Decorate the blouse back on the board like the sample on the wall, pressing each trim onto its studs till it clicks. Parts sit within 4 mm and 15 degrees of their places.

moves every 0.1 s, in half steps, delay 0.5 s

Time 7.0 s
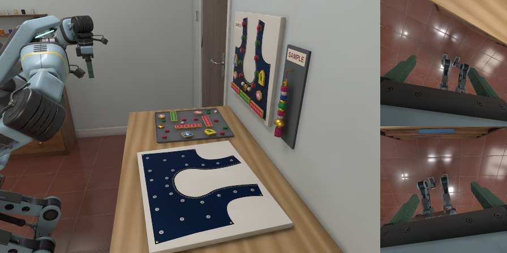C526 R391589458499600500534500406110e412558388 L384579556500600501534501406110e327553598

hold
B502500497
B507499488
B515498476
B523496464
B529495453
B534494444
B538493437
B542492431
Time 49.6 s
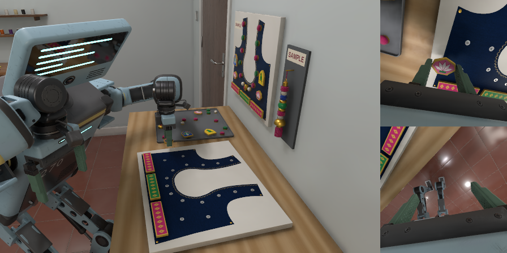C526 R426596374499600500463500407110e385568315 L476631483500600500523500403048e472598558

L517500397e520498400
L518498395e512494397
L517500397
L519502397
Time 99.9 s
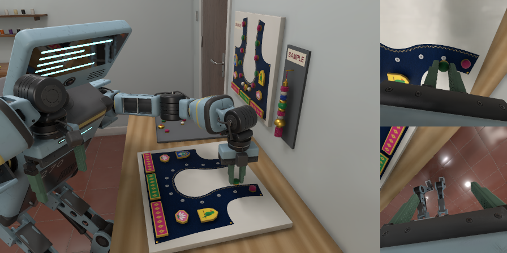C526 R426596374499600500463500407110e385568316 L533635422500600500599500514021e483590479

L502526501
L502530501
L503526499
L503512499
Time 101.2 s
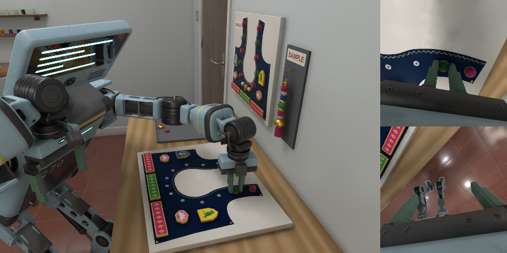C526 R426596374499600500463500407110e385568316 L533642422500600500599500514021e484594481

L500476500
L499464513
L501460535
L502468564
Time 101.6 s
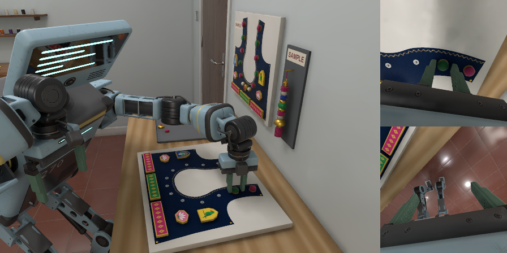C526 R426596374499600500463500407110e385568316 L533641422500600500599500514031e484594480

L502480585
L502492600
L501498602
L501500602
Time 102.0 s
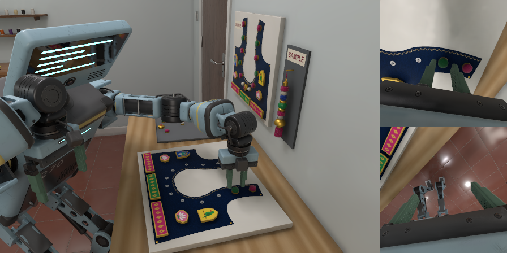C526 R426596374499600500463500407110e385568316 L533635424500600500599500514031e485591484

L501502602
L501502602
L501500602
L502500600
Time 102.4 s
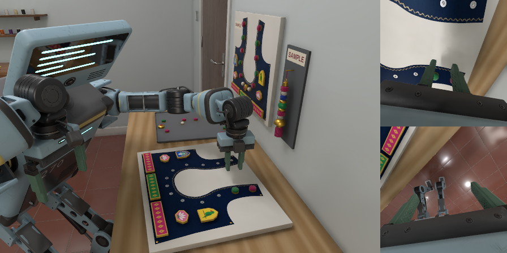C526 R426596374499600500463500407110e385568316 L534631444500600500599500514031e488592507

L503500603
L501500602
L501500602
L501504602e469496565
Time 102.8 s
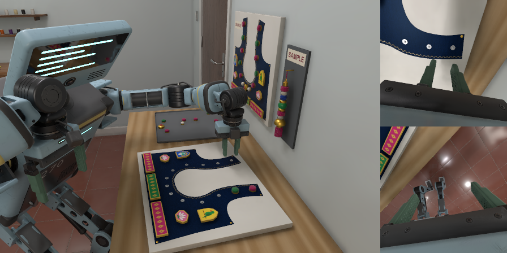C526 R426596374499600500463500407110e385568316 L534632464500600500599500514031e487593522

L502508600
L502514600
L501522598
L500522593
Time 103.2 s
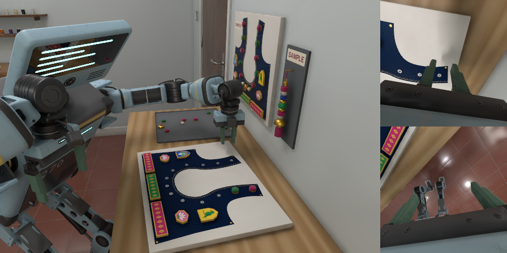C526 R426596374499600500463500407110e385568316 L535631489500600500599500514031e480595544

L501518587500500500500
L501512570
L501508550
L500502530
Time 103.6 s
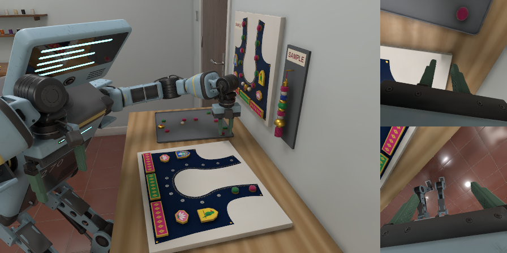C526 R426596374499600500463500407110e385568315 L535633509500600500599500514031e474595554

L499500513
hold
hold
L502516501
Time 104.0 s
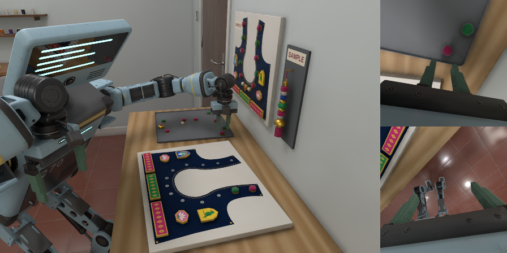C526 R426596374499600500463500407110e385568315 L536637529500600500599500514031e467596563

L501534503
L499538502
L500532500
L500520500
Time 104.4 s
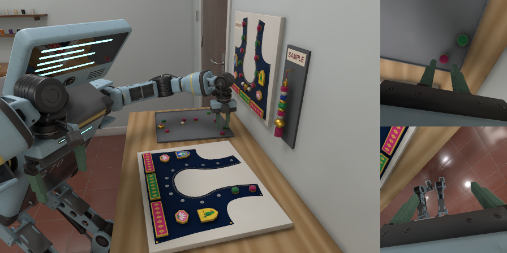C526 R426596374499600500463500407110e385568315 L536638532500600500599500514031e467596564

L500510500
L500504500
hold
hold
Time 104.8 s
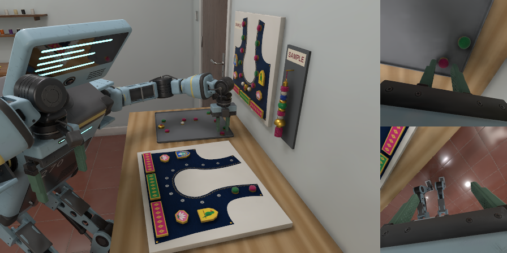C526 R426596374499600500463500407110e385568315 L536643532500600500599500514031e466598564

L500500500500500500468
hold
hold
hold
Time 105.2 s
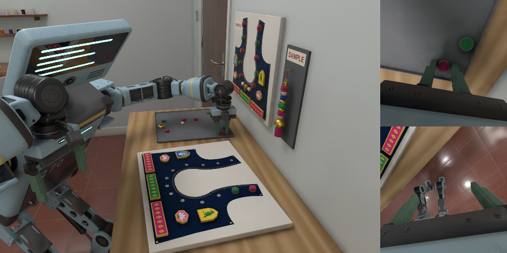C526 R426596374499600500463500407110e385568315 L536646532500600500599500514031e466599564

L501492498
L501476498
L499458493
L497444481
